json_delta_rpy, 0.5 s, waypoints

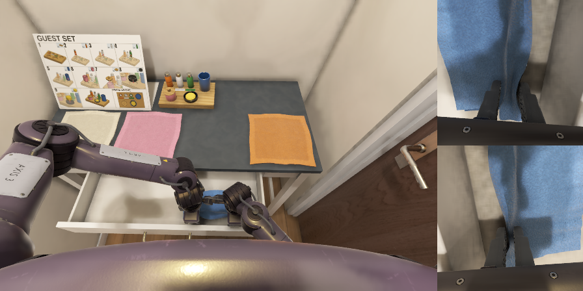R 307 -53 720, 0 -1 -100, 100 -2 0, 10. L 315 86 721, 0 0 -100, -100 2 0, 24. Base. Head 0 57. Camera 124 1 1487, 54 0 -84, 0 -100 0

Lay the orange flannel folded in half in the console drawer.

{"right": {"position": {"x": -6.4, "y": -0.7, "z": 2.0}, "grip": 0.22}, "left": {"position": {"x": -7.9, "y": -0.6, "z": 2.8}, "rotation": {"roll": 0.0, "pitch": -0.2, "yaw": 0.0}}, "head": {"pan": 0.1, "tilt": 0.0}}
